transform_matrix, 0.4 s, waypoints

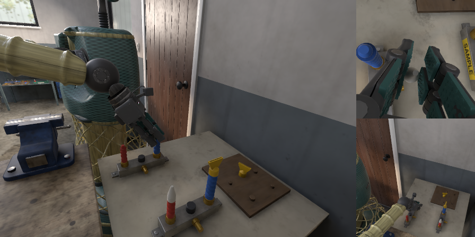R 632 -121 155, 34 48 -81, 82 -58 0, 18. Base. Camera 1009 -400 434, -64 64 -41, 69 72 5
matrix: 0.464 0.817 0.341 0.632 0.661 -0.576 0.480 -0.121 0.589 0.003 -0.808 0.155; gripper: 0.018
base: 0.000 0.000 0.000

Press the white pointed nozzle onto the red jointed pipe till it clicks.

matrix: 0.361 0.890 0.278 0.570 0.707 -0.456 0.541 -0.151 0.608 0.001 -0.794 0.164; gripper: 0.000
base: 0.000 0.000 -0.001
